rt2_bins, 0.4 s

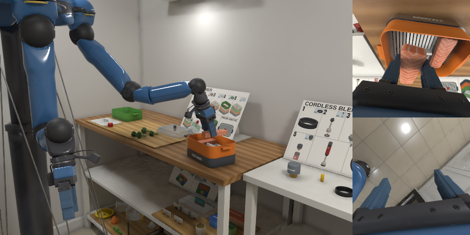R 288 -536 84, 19 -29 -94, 27 -90 33, 94. L 690 81 143, 28 18 -94, -51 86 1, 43. Base. Camera 629 -1308 530, -6 97 -22, 100 7 0

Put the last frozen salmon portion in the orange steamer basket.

0 128 128 128 128 128 128 0 139 119 119 129 126 138 166 128 128 128
